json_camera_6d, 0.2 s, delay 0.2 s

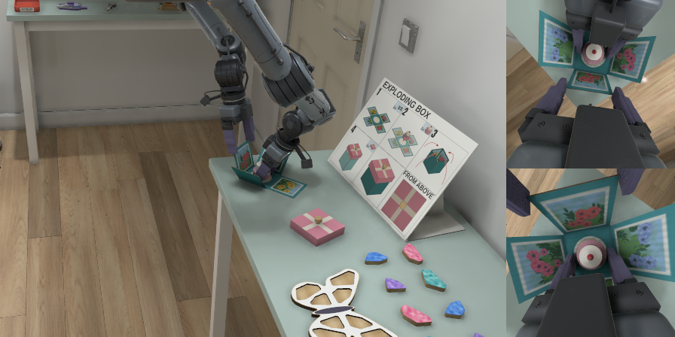R 33 13 1832, -43 66 62, 50 -41 77, 62. L -33 -73 1829, 15 91 38, -50 40 -77, 87. Base. Camera 956, 8 -86 -51
{"right": {"position": [0.033, 0.013, 1.832], "rotation": [-0.757, -0.635, 0.152, 0.496, -0.407, 0.768], "gripper": 0.062}, "left": {"position": [-0.033, -0.073, 1.829], "rotation": [0.854, 0.073, -0.515, -0.498, 0.403, -0.768], "gripper": 0.087}, "base": [0.000, 0.000, 0.000]}

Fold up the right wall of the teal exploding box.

{"right": {"position": [0.032, 0.016, 1.833], "rotation": [-0.755, -0.637, 0.154, 0.499, -0.406, 0.766], "gripper": 0.062}, "left": {"position": [0.002, -0.058, 1.813], "rotation": [0.825, -0.035, -0.564, -0.504, 0.406, -0.762], "gripper": 0.085}, "base": [0.000, 0.000, 0.000]}
